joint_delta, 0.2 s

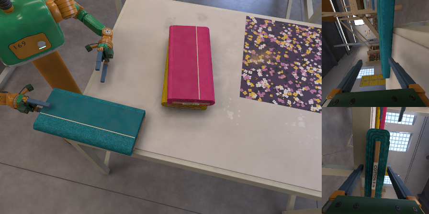R joints 32 60 -112 114 -105 -59 -131, 297 -62 805, 72 69 0, 0 0 100, 72. L joints -54 11 33 123 130 -55 -15, 278 188 860, 84 -55 -1, 0 1 -100, 80. Torso joints 704. Camera 908 96 1672, -39 25 -89, 53 85 1

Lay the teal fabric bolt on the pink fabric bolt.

R512458529487550529477500 L500501500500500500501500
